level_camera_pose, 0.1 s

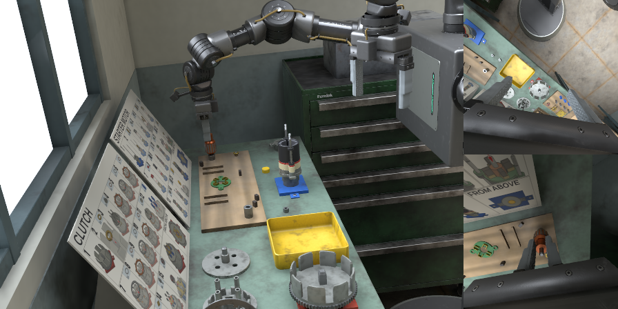R -138 596 1595, 0 100 0, -7 0 100, 20. L 253 330 1013, 0 100 0, 53 0 -85, 110. Base. Camera 1490, -4 39 92, 99 10 0
R466649649500600500493500600020 L563582503500600500553500415110 B500500500

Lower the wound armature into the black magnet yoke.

R466641649500600500493500600000
